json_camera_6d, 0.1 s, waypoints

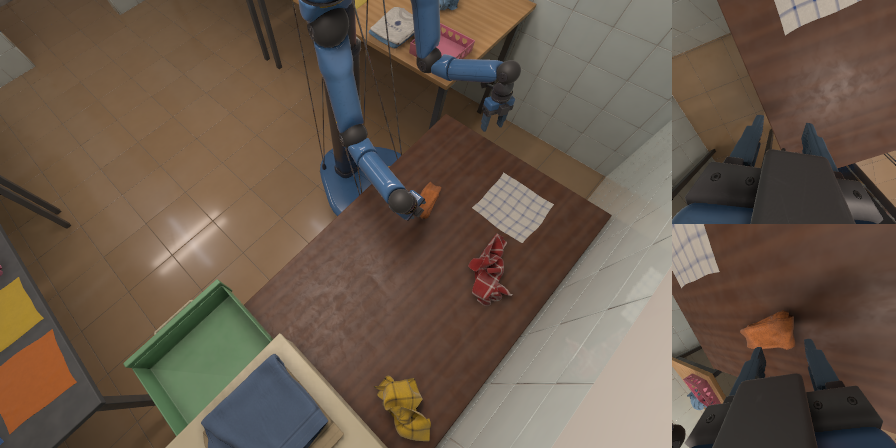R 294 -58 1264, 42 5 90, -57 79 22, 57. L 611 -388 1348, 12 56 82, -96 26 -4, 56. Base. Camera 1232, -8 -42 -90
{"right": {"position": [0.294, -0.058, 1.264], "rotation": [0.703, 0.610, -0.365, -0.571, 0.791, 0.220], "gripper": 0.057}, "left": {"position": [0.611, -0.388, 1.348], "rotation": [0.237, 0.783, -0.575, -0.964, 0.264, -0.039], "gripper": 0.056}, "base": [0.000, 0.000, 0.000]}

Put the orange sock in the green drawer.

{"right": {"position": [0.294, -0.067, 1.263], "rotation": [0.729, 0.577, -0.369, -0.591, 0.802, 0.088], "gripper": 0.080}, "left": {"position": [0.612, -0.388, 1.348], "rotation": [0.237, 0.783, -0.575, -0.964, 0.263, -0.039], "gripper": 0.056}, "base": [0.000, 0.000, 0.000]}
